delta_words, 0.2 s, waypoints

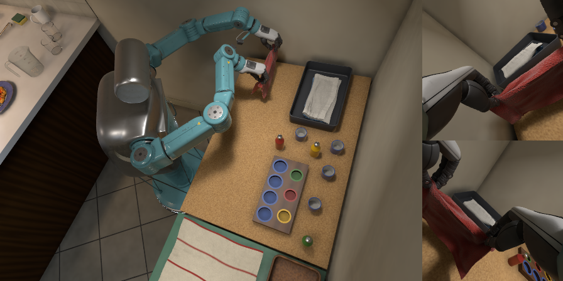R 17 1013 788, 19 98 1, 95 -18 -26, 0, tips 14 39 124, 22 51 126, 3 51 126. L 85 1012 956, 20 98 2, -95 19 26, 2, tips 11 -38 124, 20 -54 126, 3 -55 126. Base. Camera 1984, -19 88 44, 98 21 0

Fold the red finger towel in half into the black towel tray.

R right 11 up 21 near 4 ccw 2 tipright 3t505532485i497478489m502489494 L right 8 up 21 near 3 tipnear 1 ccw 2 tipright 3 close 2t508470486i499520491m502512494 B500500500
